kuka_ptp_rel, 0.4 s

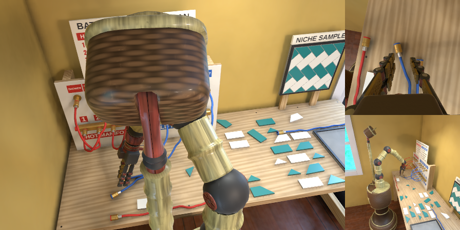R joints -13 1 37 100 32 43 -101, 499 215 87, -2 37 -93, 100 2 -1, 38. Torso joints 176. Base. Camera -318 268 1057, 73 -27 -62, -37 -93 -3

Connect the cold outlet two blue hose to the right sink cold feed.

PTP_REL {A1 -1.82, A2 3.07, A3 0.53, A4 -2.77, A5 -1.64, A6 2.51, A7 -6.68}
